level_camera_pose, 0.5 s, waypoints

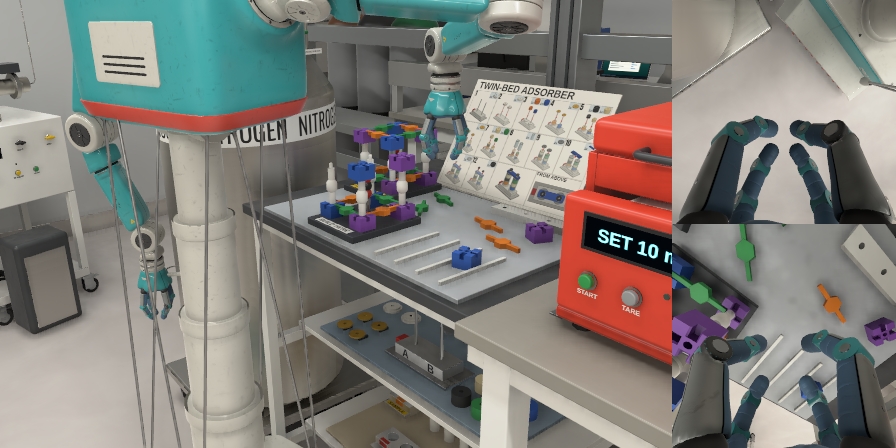R 212 320 1316, 0 100 1, 48 1 -88, 47, tips 0 -30 123, 30 0 123, 0 31 123, -30 0 123. L -489 769 1508, 0 100 0, 76 0 -64, 20, tips 0 17 123, 17 0 123, 0 -17 123, -17 0 123. Base. Camera 1361, -1 34 94, 100 4 0
R553580579500600501548501412047t500500500i500500500m500500500r500500500 L378692627500600500576500436020t500500500i500500500m500500500r500500500 B500500500

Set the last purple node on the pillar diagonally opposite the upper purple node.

R596596559501600501521501402048t500499500
